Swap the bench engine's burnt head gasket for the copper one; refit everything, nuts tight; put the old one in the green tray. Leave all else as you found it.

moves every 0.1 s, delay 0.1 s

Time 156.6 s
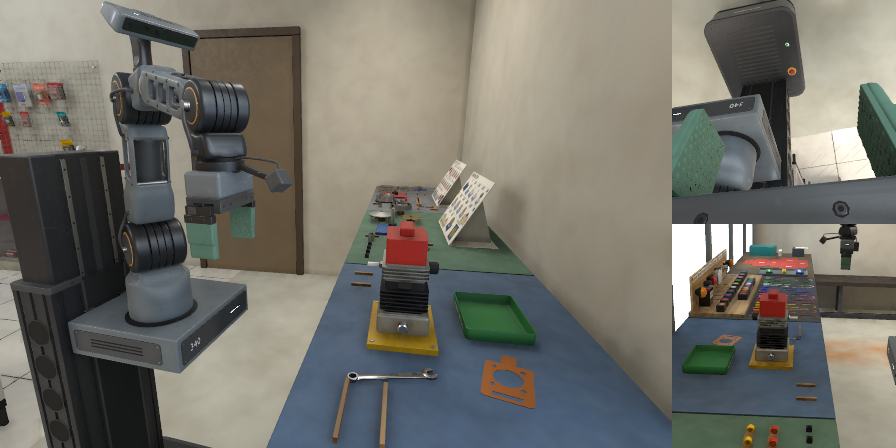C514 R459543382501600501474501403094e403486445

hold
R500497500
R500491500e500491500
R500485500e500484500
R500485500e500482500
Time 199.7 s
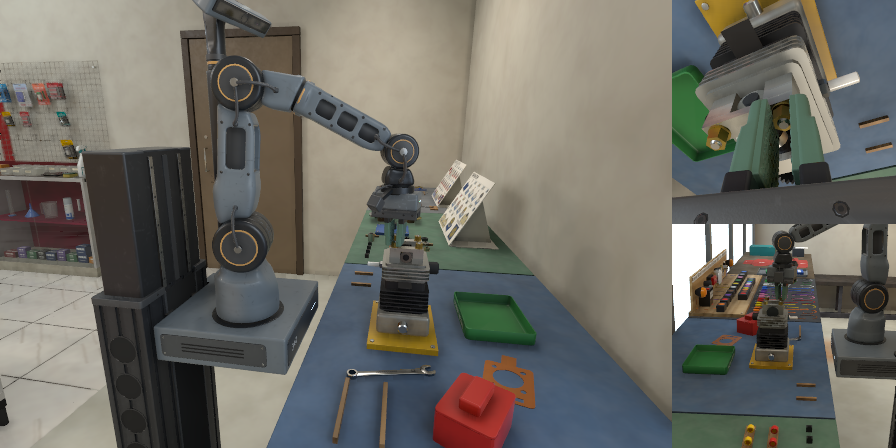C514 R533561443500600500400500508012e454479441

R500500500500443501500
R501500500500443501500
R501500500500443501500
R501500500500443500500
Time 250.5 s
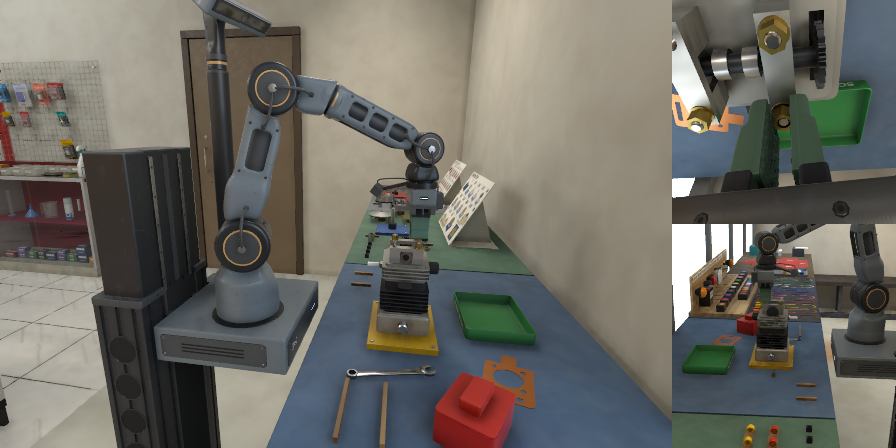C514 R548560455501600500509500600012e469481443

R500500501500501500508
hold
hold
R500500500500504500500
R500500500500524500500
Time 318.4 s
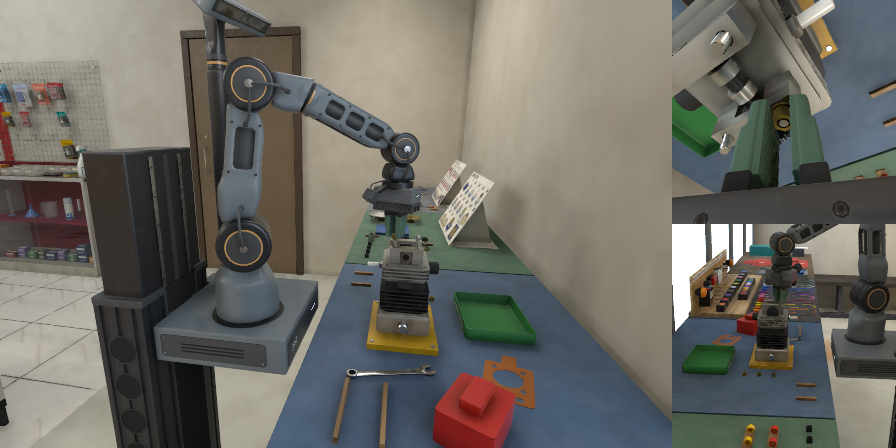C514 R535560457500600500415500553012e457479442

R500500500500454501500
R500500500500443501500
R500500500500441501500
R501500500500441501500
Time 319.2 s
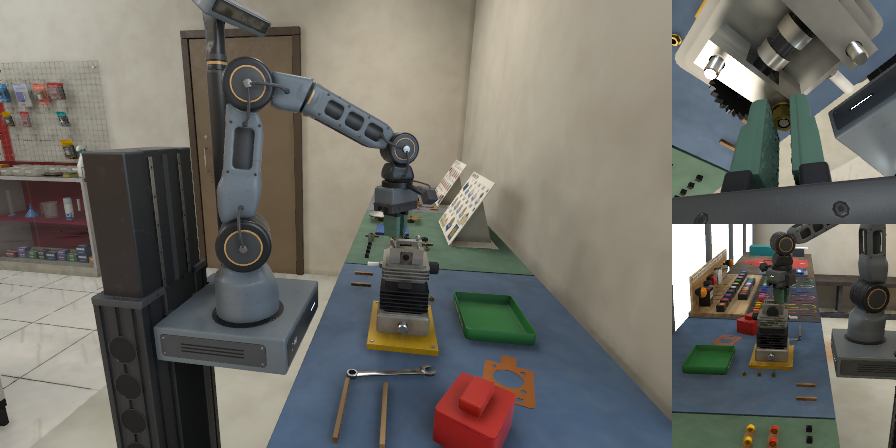C514 R535560457500600500443500418012e457479442

R502500500500441501500
R502500500500441500500
R502500501500441500500
R502500501500441500500
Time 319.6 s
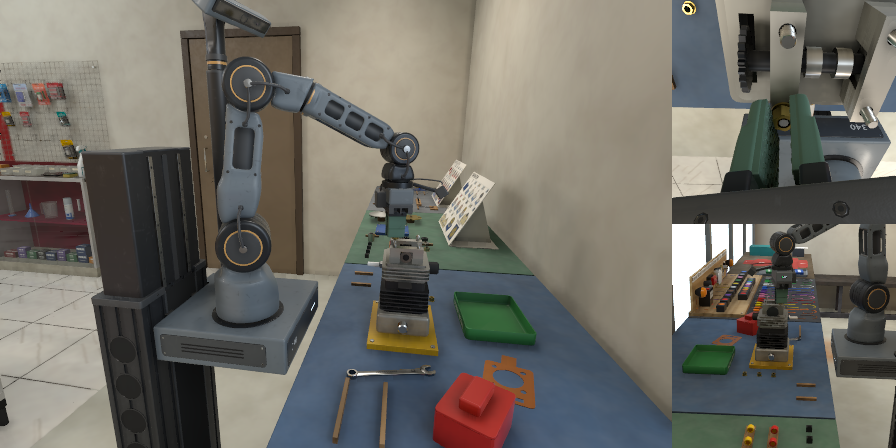C514 R535560457500600500527500404012e457479442

R502500501500441501500
R502500501500441501500
R501500501501440501500
R501500502501440500500
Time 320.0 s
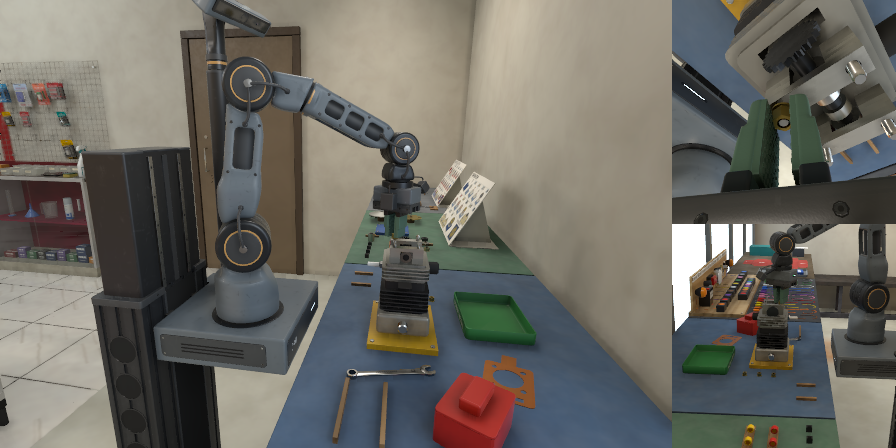C514 R535560457500600499591500459012e457479442

R501500502500441500500
R501500502500441501500
R501500502500441501500
R500500502500441501500
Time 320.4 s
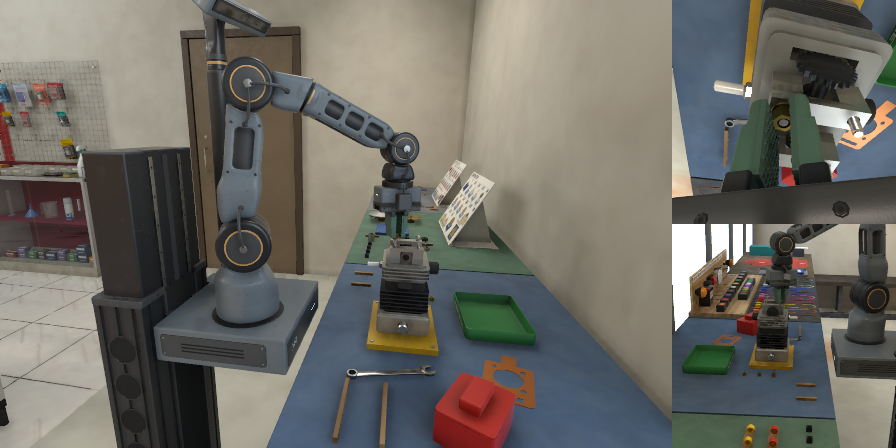C514 R535560457500600499585500553012e457479442

R500500501501441501500
R500500501500440501500
R500500501500444501500
R500500501500465501500
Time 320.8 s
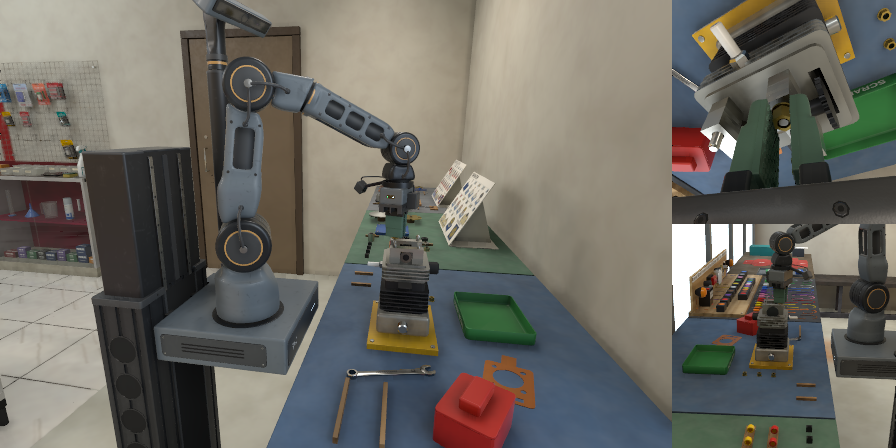C514 R535560457500600500516500599012e457479442

R500500501500487500500
hold
hold
R500500501500501500510
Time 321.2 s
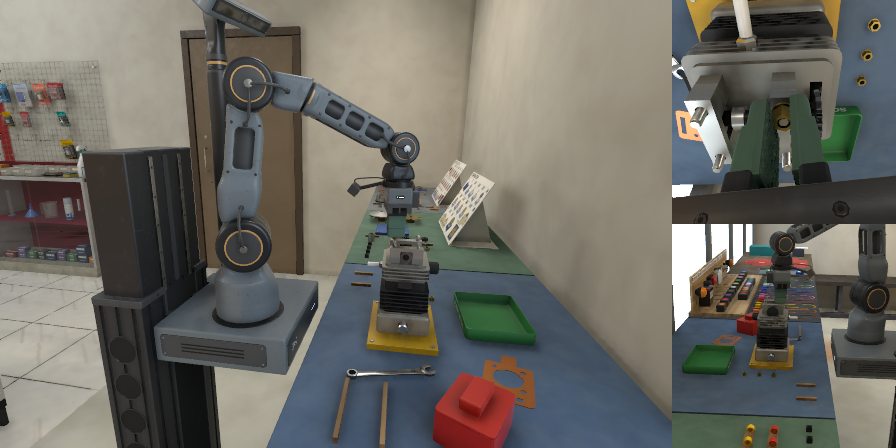C514 R535560457500600500504500600012e457479442

R500500501500501500508
hold
hold
R500500500500504500500
R500500499500524500500
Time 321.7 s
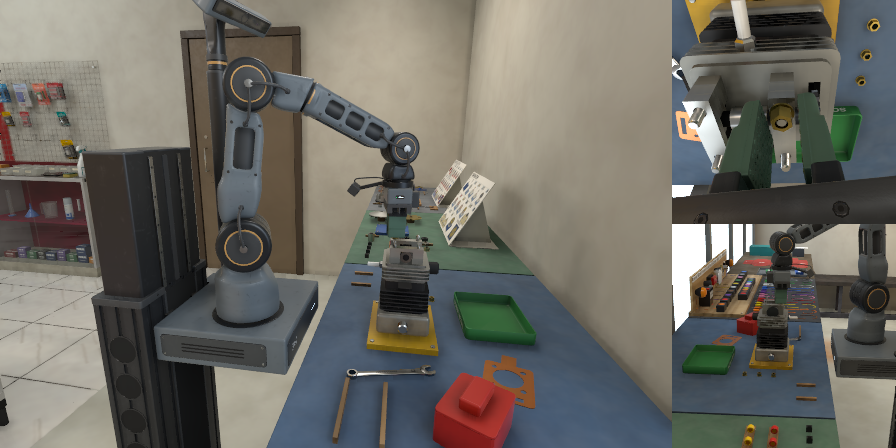C514 R535560457500600500505500600020e457479442

R500500500500546500500
R500500500500557499500
R500500500500559499500
R500499500500560499500
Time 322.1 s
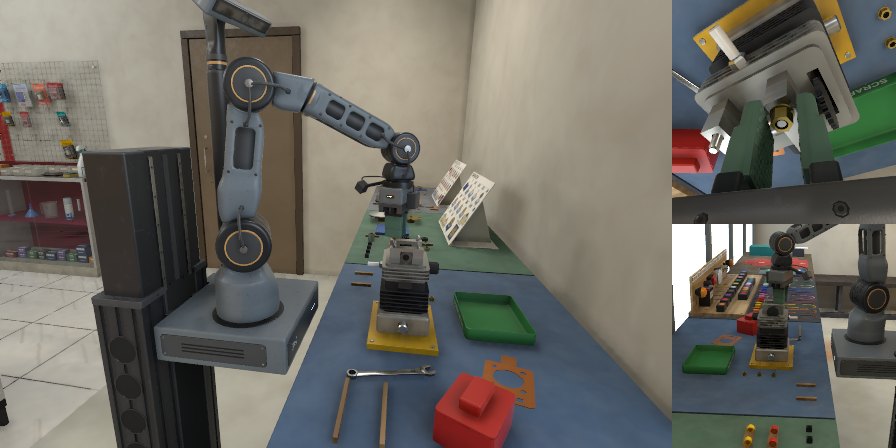C514 R535560457500600500573500568020e457479442

R500500500500560499500
R500500500500559499500
R500500500501559500500
R500500500501559500500
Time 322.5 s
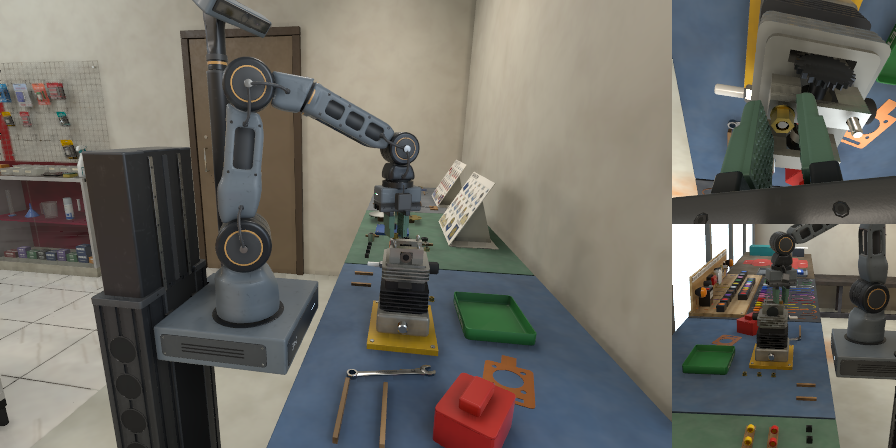C514 R535560457500600500600500499020e457479442

R500500500500559499500
R500500500500559499500
R500500500500559500500
R500500499500560500500
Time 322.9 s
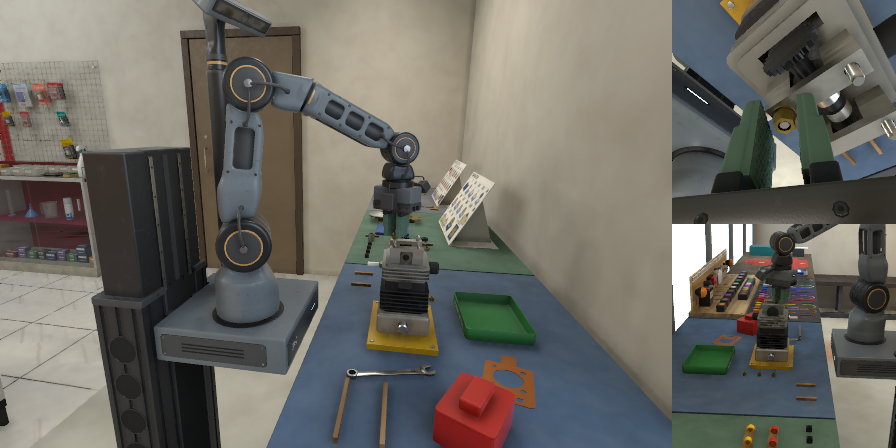C514 R535560457500600500563500423020e457479442

R500500500500560499500
R500500500500559499500
R500500500500559500500
R500500500500559500500
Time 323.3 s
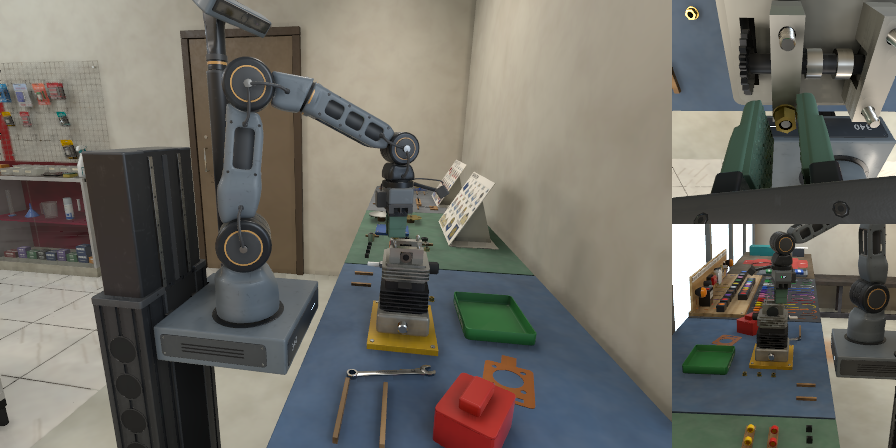C514 R535560457500600500471500404020e457479442

R500500500500559499500
R500500500500559499500
R500500500500559499500
R500500500500560499500
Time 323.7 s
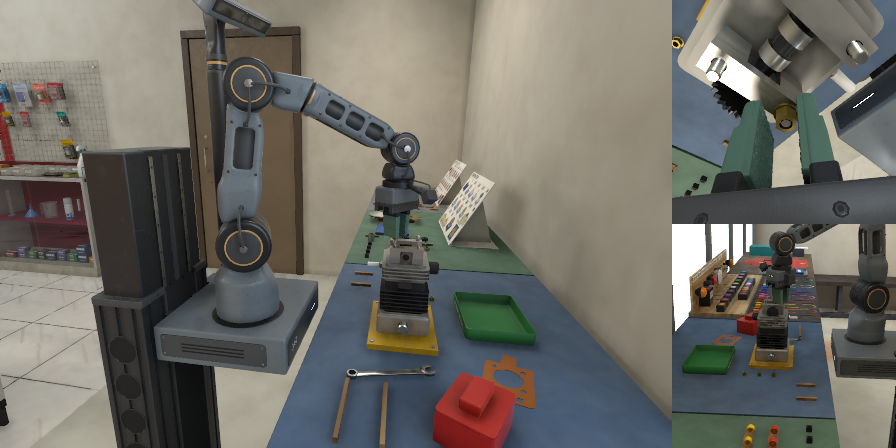C514 R535560457500600500413500451020e457479442

R500499500500560499500
R500499500500559499500
R500500500500555499480
R500500500500535500500
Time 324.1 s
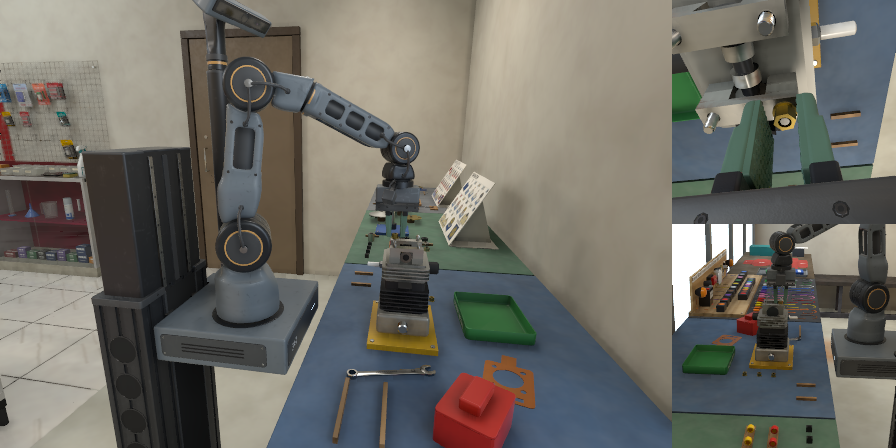C514 R535560457500600499406500535020e457479442

R500500500500513500500
hold
hold
hold
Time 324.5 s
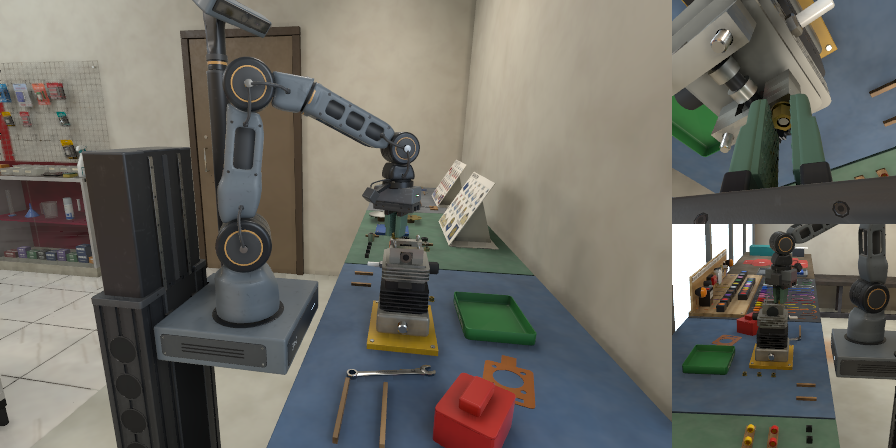C514 R535560457500600499416500554012e457479442

R500500499500496500500
R500500499500476500500
R500500499500454500500
R500500499500443501500
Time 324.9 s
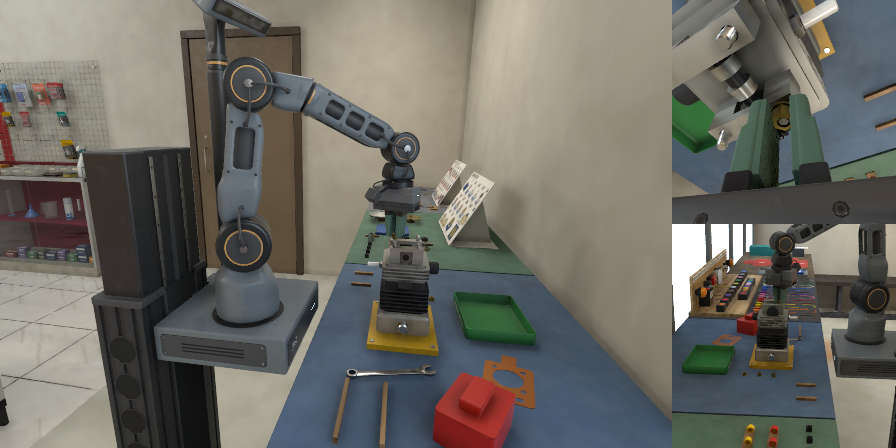C514 R535560457500600500403500523012e457479442

R500500499500440501500
R501500499500440501500
R501500499500440501500
R501500499500440501500
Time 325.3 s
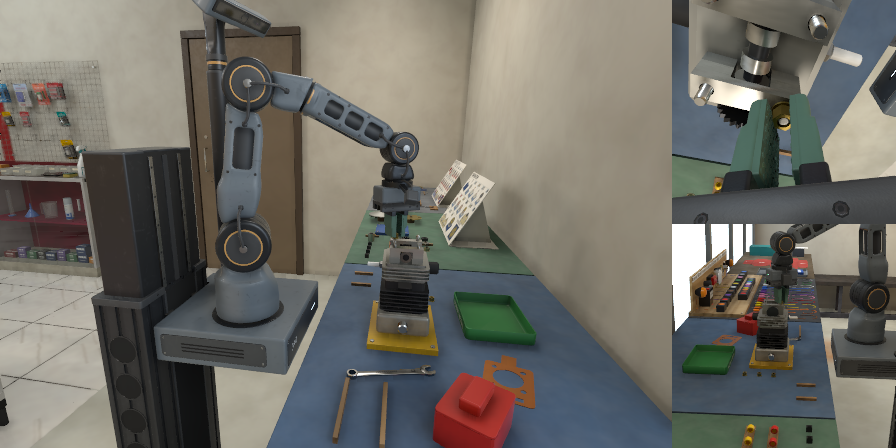C514 R535560457500600500414500449012e457479442

R502500500500440501500
R502500500500440500500
R502500500500440500500
R502500500500440500500
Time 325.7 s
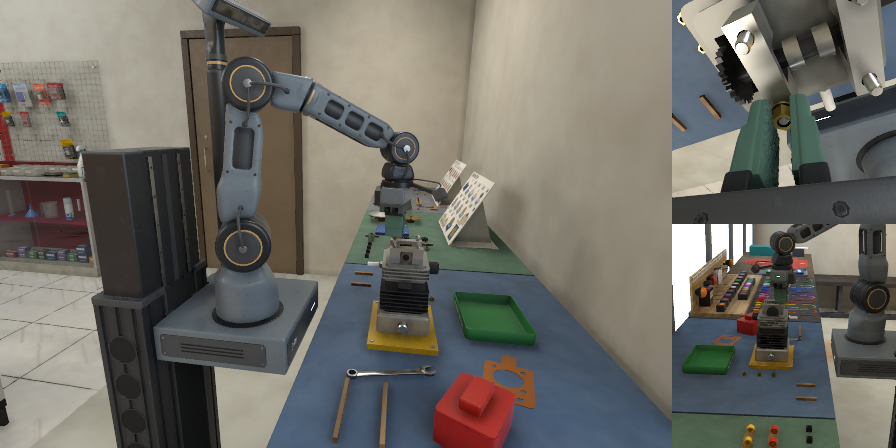C514 R535560457500600500494500400012e457479442

R502500500500440500500
R502500501500440500500
R502500501500440500500
R502500501500440501500
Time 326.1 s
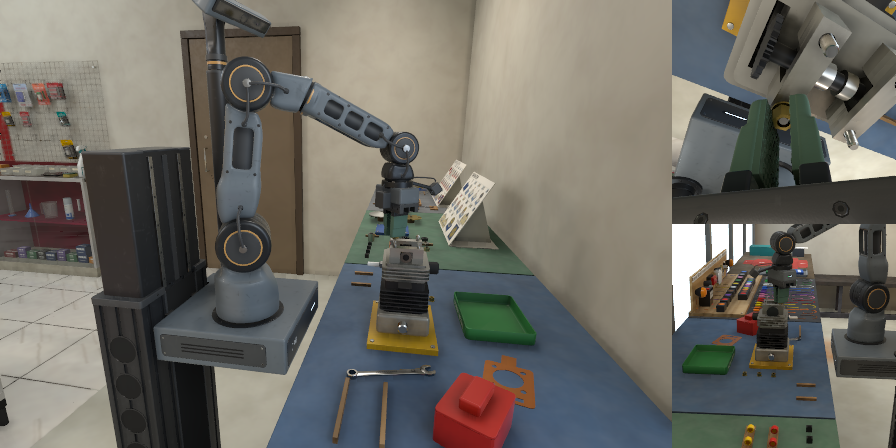C514 R535560457500600500573500432012e457479442

R502500502500441501500
R502500502500441500500
R501500502501440500500
R501500502501440501500
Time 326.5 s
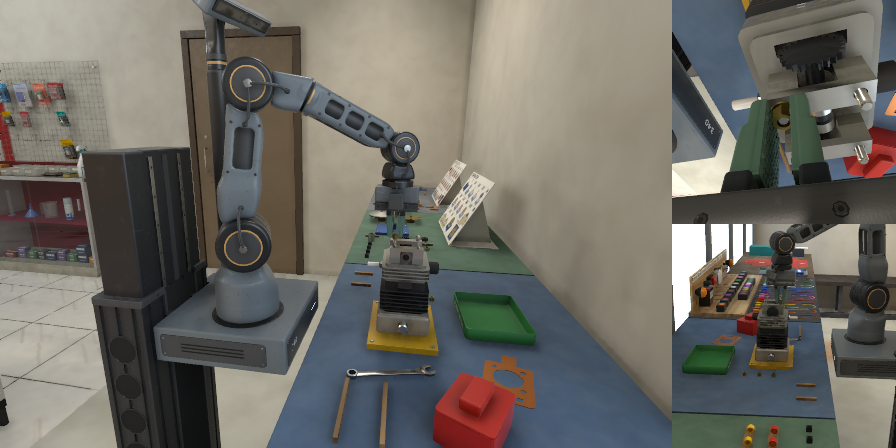C514 R535560456500600499600500500012e457479442

R501500502500440501500
R500500502500440501500
R500500502500440501500
R500500502500440501500
